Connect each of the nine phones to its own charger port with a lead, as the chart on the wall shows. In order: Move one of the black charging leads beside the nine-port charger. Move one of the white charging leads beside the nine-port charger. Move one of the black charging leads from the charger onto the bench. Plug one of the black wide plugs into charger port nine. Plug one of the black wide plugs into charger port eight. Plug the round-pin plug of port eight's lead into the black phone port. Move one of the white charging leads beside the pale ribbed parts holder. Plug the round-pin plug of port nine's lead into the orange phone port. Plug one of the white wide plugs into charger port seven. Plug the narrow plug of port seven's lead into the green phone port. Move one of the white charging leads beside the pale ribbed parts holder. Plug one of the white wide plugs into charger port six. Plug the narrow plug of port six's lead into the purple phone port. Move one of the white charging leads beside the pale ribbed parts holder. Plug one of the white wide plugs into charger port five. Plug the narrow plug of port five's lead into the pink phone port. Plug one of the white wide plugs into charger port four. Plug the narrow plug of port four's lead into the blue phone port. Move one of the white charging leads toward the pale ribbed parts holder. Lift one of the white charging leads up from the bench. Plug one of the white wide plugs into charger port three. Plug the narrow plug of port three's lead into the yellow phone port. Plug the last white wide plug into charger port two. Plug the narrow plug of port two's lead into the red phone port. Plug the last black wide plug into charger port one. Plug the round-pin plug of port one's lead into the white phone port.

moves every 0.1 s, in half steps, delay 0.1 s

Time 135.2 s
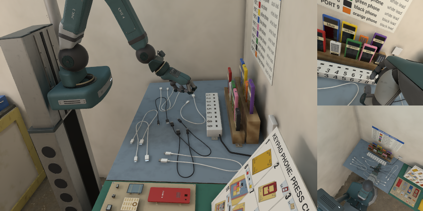C528 R520616489518594528585500447010t518529606i518565608m507544574e446489492

R500500500500500500500
hold
R500500500 B496500505
B490500513
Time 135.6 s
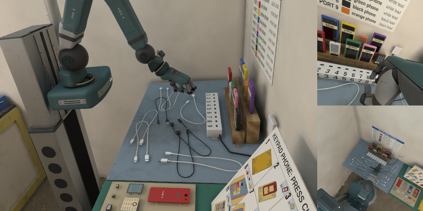C528 R520616489518594529584500446010t518529606i518565608m507544574e446489492

B482500523
R497498501 B475499533
B467499543
B460498551
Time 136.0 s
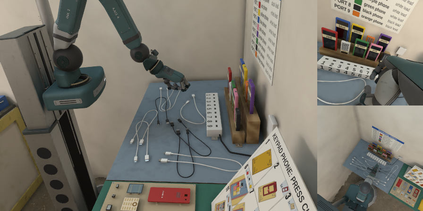C528 R512616499516594530588500453010t518529606i518565608m507544574e439489495

R497498501 B454498558
B449497566
B445496571
B441496577
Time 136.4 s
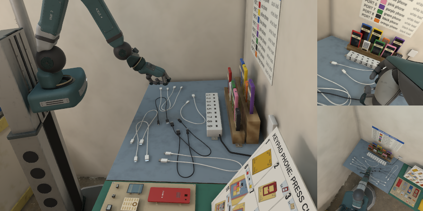C528 R491616520511594533595500469010t518529606i518565608m507544574e421489503

B437496579
R500500500 B435495583
B434495586
B434495586
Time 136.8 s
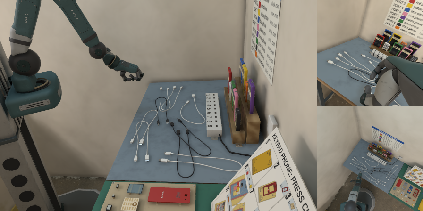C528 R457616541503594534600500492010t518529606i518565608m507544574e394489508

R500500500 B434495584
B436495583
B439495579
B442495574
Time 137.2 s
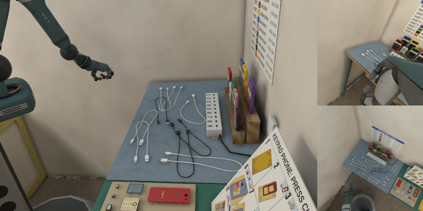C528 R418616553495594534599500517010t518529606i518565608m507544574e365489506

R503500499500500500500 B446496568
B451497561
B457497555
B463498548
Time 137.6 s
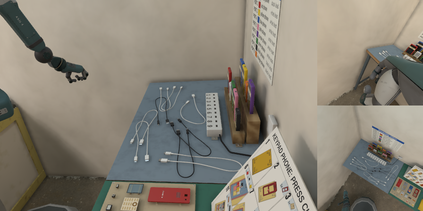C528 R386616556488594532594500535010t518529606i518565608m507544574e341489499

B469498538
B477499528
R502502501 B485499519
B493499510
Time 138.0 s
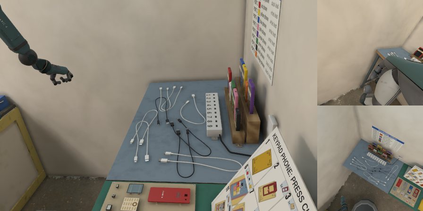C528 R368616555485594531589500545010t518529606i518565608m507544574e328489493

R504502502 B498499503
B500499497
B500499491
B500499485
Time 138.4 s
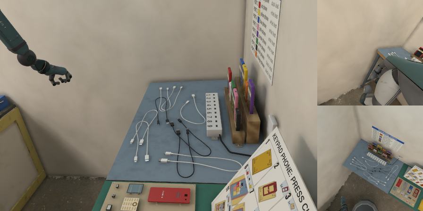C528 R368616554485594531589500545010t518529606i518565608m507544574e327489492

B500499479
R501500498 B500499474
B500499468
B500499463
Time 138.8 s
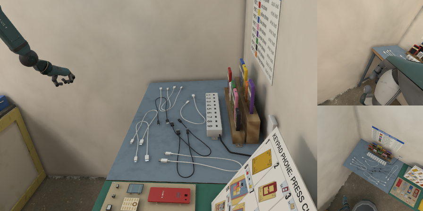C528 R374616549487594532592500539010t518529606i518565608m507544574e329489490

B500499458
B500499453
B500499448
B500499443
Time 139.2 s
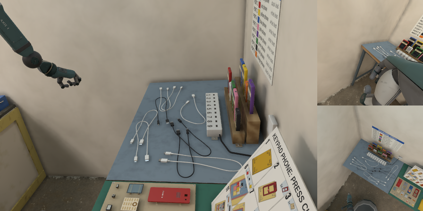C528 R385616539491594533596500527010t518529606i518565608m507544574e333489486

R503500499 B500499440
B499499436
B499499432
B499499428
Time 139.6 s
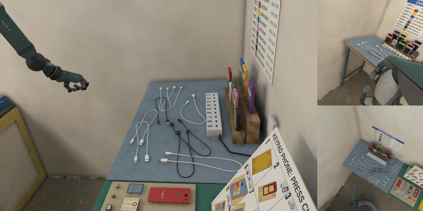C528 R399616522497594534600500510010t518529606i518565608m507544574e338489480

B500499425
R501500498500500500500 B500499422
B499499420
B499499417
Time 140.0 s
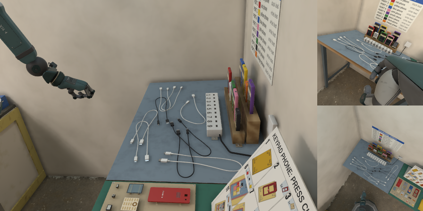C528 R412616498504594534599500488010t518529606i518565608m507544574e343489470

B499499414
B499499412
B499499412
B499499411
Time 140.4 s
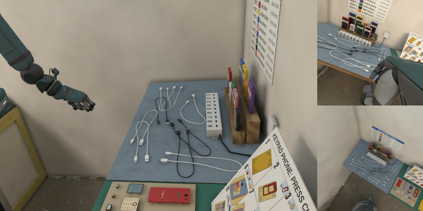C528 R419616469513594532593500464010t518529606i518565608m507544574e345489459

B499499409
B499498408
B499498408
B498498409
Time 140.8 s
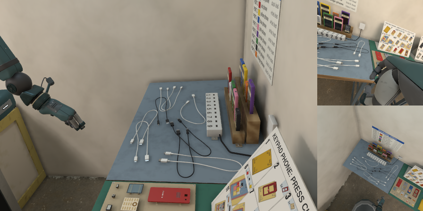C528 R419616436520594527581500441010t518529606i518565608m507544574e345489446

B498498409
B499498409
B499498410
B499498412
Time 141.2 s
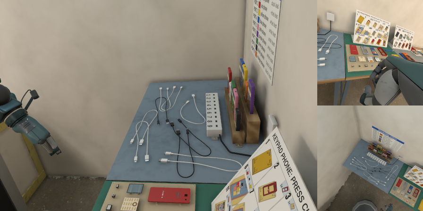C528 R410616406527594521563500422010t518529606i518565608m507544574e341489434

B499498413
B499498415
B499498418
B499498420
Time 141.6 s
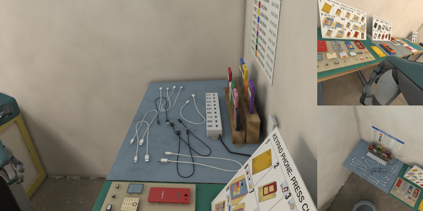C528 R395616379531594514542500409010t518529606i518565608m507544574e335489424

B499498424
R500500500 B499498427
B500498430
B500498433
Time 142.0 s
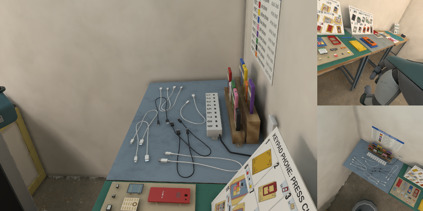C528 R377616360533594507521500402010t518529606i518565608m507544574e328489416

B499498438
B499497442
B499497445
R500500500 B499497450
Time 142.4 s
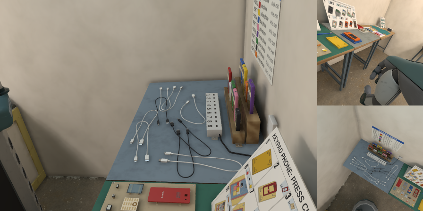C528 R359616348534594501503500400010t518529606i518565608m507544574e320489411

B499497456
B499497460
B499497466
B499497471
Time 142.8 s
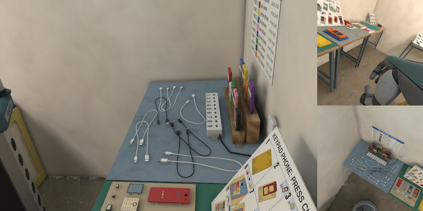C528 R345616340534594497491500400010t518529606i518565608m507544574e314489408

B498497476
R500500500 B498497481
B498497485
R502500501 B498497490
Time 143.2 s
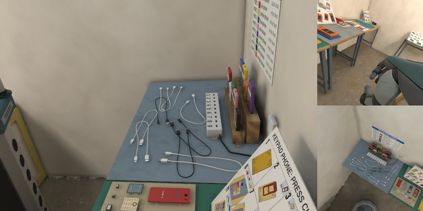C528 R338616337534594494484500401010t518529606i518565608m507544574e311489407

B498497497
B502497504
B508497514
B515498529
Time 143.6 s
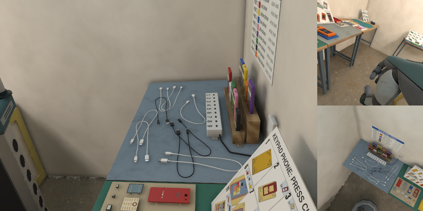C528 R337616337534594494483500401010t518529606i518565608m507544574e311489406

B521498544
R503500499500500500500 B528499556
R503500499 B534500568
B539501579
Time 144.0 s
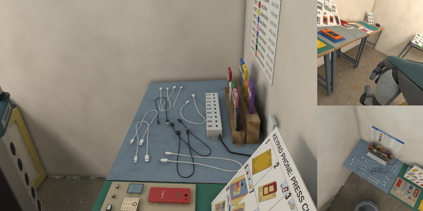C528 R350616331534594497492500400010t518529606i518565608m507544574e316489399

B544503585
R501500503 B549504591
R502500501 B553505595
B555506597
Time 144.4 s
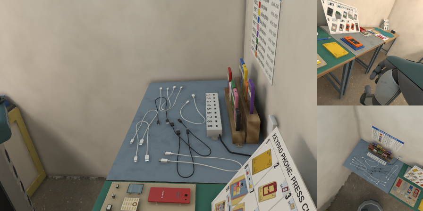C528 R380616327534594504512500401010t518529606i518565608m507544574e332489387

B557507598
B559507597
B559507594
B558507592
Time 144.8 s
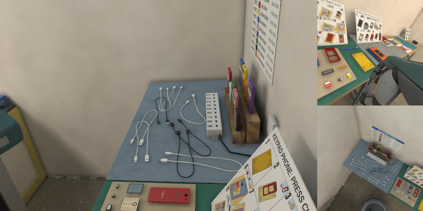C528 R418616330532594513537500407010t518529606i518565608m507544574e356489377

B557507588
B555507582
B551506576
B547506567
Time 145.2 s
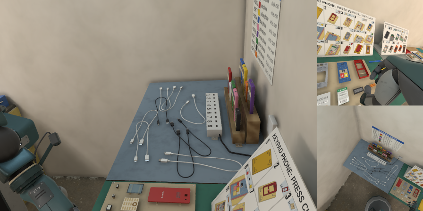C528 R454616342528594520559500419010t518529606i518565608m507544574e383489372

B543505559
B538504551
R500500500 B531504541
R498500499 B525503533
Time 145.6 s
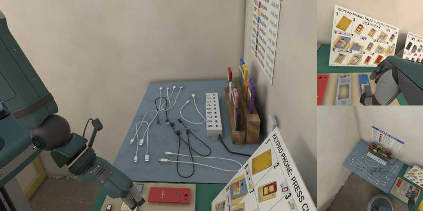C528 R478616356524594525572500431010t518529606i518565608m507544574e403489373

B519503523
B512503514
R499498497 B505503506
R496498498
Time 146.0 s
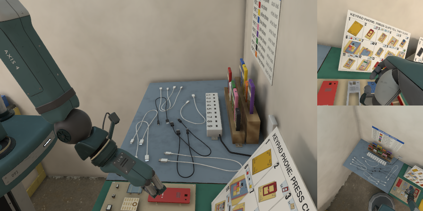C528 R486616361522594526576500435010t518529606i518565608m507544574e412489374

hold
hold
hold
hold
